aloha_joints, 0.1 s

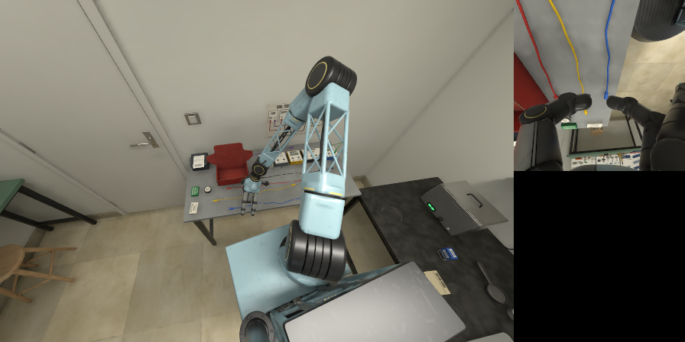R joints 33 58 31 130 120 -6 60, 507 78 88, -1 38 -93, -97 20 10, 23, tips 0 -24 158, 30 125 157, 0 22 160, -30 124 157. Torso joints 684. Camera 10 178 1027, 56 -20 -80, -34 -94 0
[0.569, 1.008, 0.549, 2.267, 2.090, -0.097, 1.047, 0.15, 0.000, -0.024, 0.158, 0.030, 0.125, 0.157, 0.000, 0.022, 0.160, -0.030, 0.124, 0.157, 0.684]

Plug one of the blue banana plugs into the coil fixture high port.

[0.482, 1.035, 0.514, 2.289, 2.087, 0.046, 1.077, 0.15, 0.000, -0.025, 0.158, 0.030, 0.125, 0.157, 0.000, 0.022, 0.160, -0.030, 0.124, 0.158, 0.684]
